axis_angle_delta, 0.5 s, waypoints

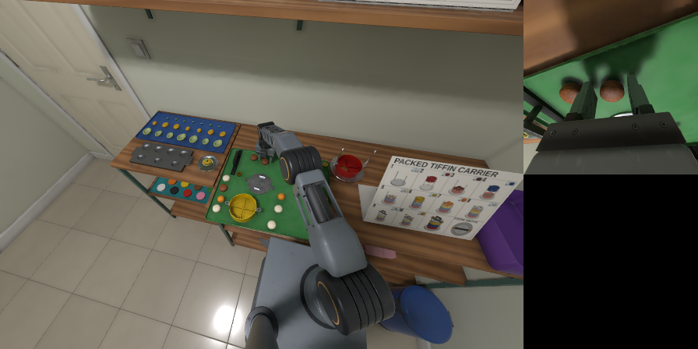R 594 313 30, 1 0 -100, -8 -100 0, 50. Base. Head 14 55. Camera 10 185 744, 55 14 -82, 25 -97 0

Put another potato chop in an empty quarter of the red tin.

position: 0.0 0.0 -0.5; rotation: 0.51 -0.86 0.03 0.1; gripper: 4.3
base: 0.0 0.0 0.0
